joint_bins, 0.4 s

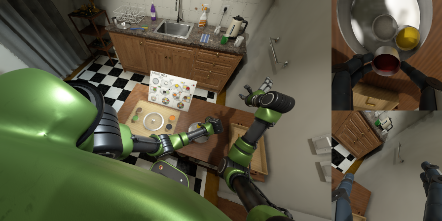R joints 0 23 115 16 -100 25, 718 -196 1251, 96 -3 -29, 24 -45 86, 126, tips 0 -75 146, 12 74 147, -12 74 147. L joints -40 19 73 -36 -71 -104, 545 -95 890, 6 -13 -99, 88 47 0, 49, tips 0 33 145, 12 -32 146, -12 -33 147. Torso joints 738. Base. Camera 94 32 1729, 45 25 -86, 49 -87 0

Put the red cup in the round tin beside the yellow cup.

128 128 128 128 128 128 255 128 128 128 128 128 128 128 128 128 128 129 120 128 136 128 70 128 128 128 128 128 128 128 128 128 128 128 128 128
